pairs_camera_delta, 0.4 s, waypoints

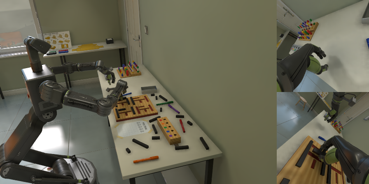R -135 47 1755, 11 79 61, -26 -57 78, 10, tips 14 32 124, 23 57 125, 6 57 126, -10 43 56, -22 42 51. L -242 -84 2003, 7 91 42, -50 39 -77, 28, tips 15 -25 124, 24 -68 126, 6 -68 125, -10 -40 66, -21 -39 60. Base. Camera 832, -7 -90 -42

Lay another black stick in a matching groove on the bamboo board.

R: position x=+0 y=+1 z=-2 grip=-10 thumb thumb_x=+1 thumb_y=+17 thumb_z=-6 index index_x=-1 index_y=-9 index_z=-3 middle middle_x=+0 middle_y=-8 middle_z=-4 ring ring_x=+0 ring_y=+0 ring_z=+0 little little_x=+1 little_y=-1 little_z=+1 | L: position x=+0 y=+0 z=-1 rotation rx=+0.2 ry=+0.2 rz=+0.0 grip=+1 thumb thumb_x=+0 thumb_y=+0 thumb_z=+0 index index_x=+0 index_y=+0 index_z=+0 middle middle_x=+0 middle_y=+0 middle_z=+0 ring ring_x=+0 ring_y=+0 ring_z=+0 little little_x=-1 little_y=+0 little_z=-1 | base forward=-1 left=+1 turn_left=+0.0
